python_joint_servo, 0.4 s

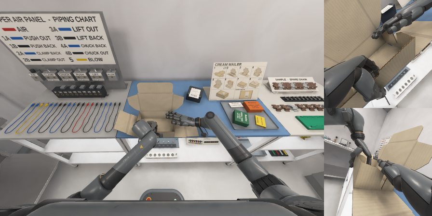R joints 10 32 -19 90 100 -57 -59, 513 -95 879, -3 59 -81, 47 72 51, 28, tips 58 103 74, 33 143 96, 6 153 102, -22 148 93. L joints 2 18 -42 112 -3 -74 39, 464 54 880, -9 -3 -100, -98 16 9, 38, tips 17 -17 123, 26 -71 124, 6 -72 123, -14 -67 121. Torso joints 763. Base. Head 0 49. Camera 125 0 1515, 66 0 -75, 0 -100 0
right.servo_j([0.181, 0.552, -0.338, 1.562, 1.744, -0.992, -1.036])
right.gripper.move(0.028)
right.move_thumb(0.058, 0.103, 0.074)
right.move_index(0.033, 0.143, 0.096)
right.move_middle(0.006, 0.153, 0.102)
right.move_ring(-0.022, 0.148, 0.093)
left.servo_j([0.038, 0.306, -0.730, 1.951, -0.051, -1.297, 0.681])
left.gripper.move(0.038)
left.move_thumb(0.017, -0.017, 0.123)
left.move_index(0.026, -0.071, 0.124)
left.move_middle(0.006, -0.072, 0.123)
left.move_ring(-0.014, -0.067, 0.121)
torso.move(0.763)
base.move(0.000, 0.000, 0.000)
head.move(-0.001, 0.849)

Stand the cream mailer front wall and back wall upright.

right.servo_j([0.129, 0.507, -0.312, 1.539, 1.758, -0.967, -1.244])
right.move_middle(0.006, 0.153, 0.101)
right.move_ring(-0.021, 0.140, 0.102)
left.servo_j([0.046, 0.301, -0.730, 1.922, -0.033, -1.304, 0.677])
left.gripper.move(0.051)
left.move_thumb(0.017, -0.013, 0.124)
left.move_index(0.027, -0.081, 0.125)
left.move_middle(0.006, -0.081, 0.125)
left.move_ring(-0.016, -0.081, 0.121)
torso.move(0.762)
head.move(-0.003, 0.849)
